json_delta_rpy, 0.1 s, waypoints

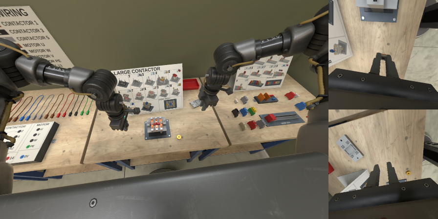R 460 -269 152, 0 0 -100, -100 1 0, 20. L 405 163 119, 1 1 -100, -98 19 -1, 14. Base. Head -7 55. Camera 122 -9 649, 57 -7 -82, -12 -99 0

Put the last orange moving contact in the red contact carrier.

{"right": {"position": {"x": -0.1, "y": 0.6, "z": 0.1}, "rotation": {"roll": -0.2, "pitch": -0.3, "yaw": 0.0}}, "left": {"position": {"x": 8.6, "y": -75.0, "z": 27.9}, "rotation": {"roll": -0.3, "pitch": 0.1, "yaw": 4.9}, "grip": 0.09}, "head": {"pan": 0.8, "tilt": -0.1}}
